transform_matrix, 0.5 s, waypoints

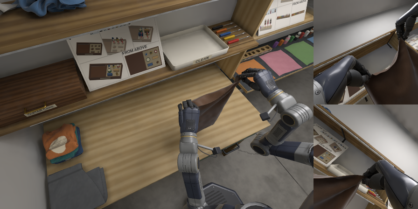R 519 -102 521, 82 5 -57, 56 3 82, 0, tips 14 46 124, 23 55 127, 4 50 125, -12 47 122, -28 49 109. L 517 144 470, 80 -43 -43, -37 21 -90, 0, tips 12 -45 123, 22 -48 125, 3 -51 127, -13 -47 121, -28 -49 109. Base. Camera 222 429 1063, 50 -22 -84, -42 -91 -1
right matrix: -0.056 0.565 0.823 0.519 0.998 0.030 0.047 -0.102 0.002 0.825 -0.566 0.521; gripper: 0.000; thumb: 0.014 0.046 0.124; index: 0.023 0.055 0.127; middle: 0.004 0.050 0.125; ring: -0.012 0.047 0.122; little: -0.028 0.049 0.109
left matrix: -0.481 -0.369 0.795 0.517 -0.877 0.213 -0.431 0.144 -0.011 -0.905 -0.426 0.470; gripper: 0.000; thumb: 0.012 -0.045 0.123; index: 0.022 -0.048 0.125; middle: 0.003 -0.051 0.127; ring: -0.013 -0.047 0.121; little: -0.028 -0.049 0.109
base: 0.000 0.000 0.000

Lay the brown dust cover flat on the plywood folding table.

right matrix: -0.071 0.572 0.817 0.517 0.997 0.040 0.059 -0.099 0.001 0.819 -0.573 0.506; thumb: 0.020 0.083 0.103; index: 0.018 0.028 0.114; middle: 0.005 0.040 0.120
left matrix: -0.600 -0.386 0.701 0.515 -0.800 0.307 -0.516 0.154 -0.016 -0.870 -0.493 0.477; thumb: 0.021 -0.079 0.103; index: 0.018 -0.027 0.115; middle: 0.005 -0.036 0.119
